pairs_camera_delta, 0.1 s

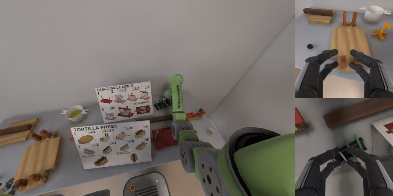R 175 32 841, -6 58 81, -99 -11 1, 18, tips 18 -17 147, 18 17 146, -18 17 146, -18 -17 147. L -666 419 462, -28 -8 96, 93 -27 25, 29, tips 18 22 146, 18 -23 146, -18 -22 147, -18 23 146. Base. Camera 753, 0 -68 -74

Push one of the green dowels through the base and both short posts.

R: position x=-17 y=+4 z=+25 rotation rx=-3.5 ry=-9.2 rz=-15.3 grip=+1 thumb thumb_x=+0 thumb_y=+0 thumb_z=+0 index index_x=+0 index_y=+1 index_z=+1 middle middle_x=+0 middle_y=+1 middle_z=+1 ring ring_x=+0 ring_y=+0 ring_z=+0 | L: position x=+0 y=+0 z=+0 grip=+1 thumb thumb_x=+0 thumb_y=+1 thumb_z=-1 index index_x=+0 index_y=+0 index_z=+0 middle middle_x=+0 middle_y=+0 middle_z=+0 ring ring_x=+0 ring_y=-1 ring_z=-1 | base forward=+0 left=+0 turn_left=+0.0
